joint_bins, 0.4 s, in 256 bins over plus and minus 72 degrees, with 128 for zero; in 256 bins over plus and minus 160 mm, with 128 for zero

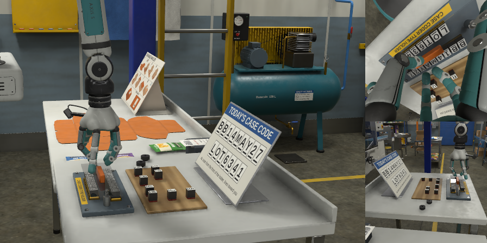R joints 9 32 142 2 6 -5, 362 -45 93, 0 0 -100, 99 -10 0, 24, tips 0 -20 147, 112 -36 130, 11 16 147, -12 16 147, -109 -35 133. Torso joints 863. Base. Camera 58 -1438 563, 35 90 -25, 93 -35 2

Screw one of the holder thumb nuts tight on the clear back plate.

128 126 129 128 129 128 38 128 128 128 129 127 127 128 128 128 128 128 128 128 128 128 128 128 128 128
